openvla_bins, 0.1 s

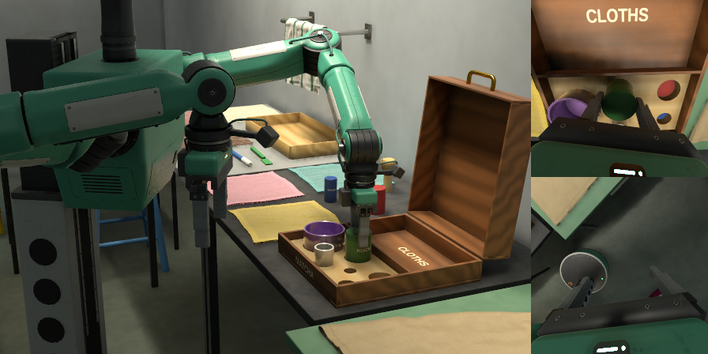R -81 71 1166, 1 95 30, -16 30 -94, 110. L 210 133 1737, 1 96 29, 16 29 -95, 57. Base. Camera 732, -1 -95 -30

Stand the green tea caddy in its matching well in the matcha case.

128 128 128 128 128 128 255 128 130 129 128 128 128 127 128 128 128
